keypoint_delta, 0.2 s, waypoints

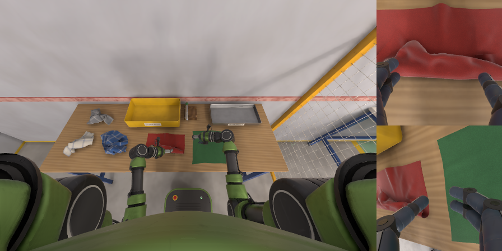R 63 790 374, -41 88 25, 89 44 -8, 30, tips 0 -24 146, 12 23 146, -12 23 146. L -182 823 320, 2 88 47, 99 5 -13, 118, tips 0 68 145, 12 -67 147, -12 -67 147. Base. Head 0 58. Camera 882, 0 85 53, 100 0 0

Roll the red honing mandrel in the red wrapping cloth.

R500500500496499501504502501t500500500i500500500m500500500 L499522465497475543507469541t500500499i500501500m500501500 B500500500
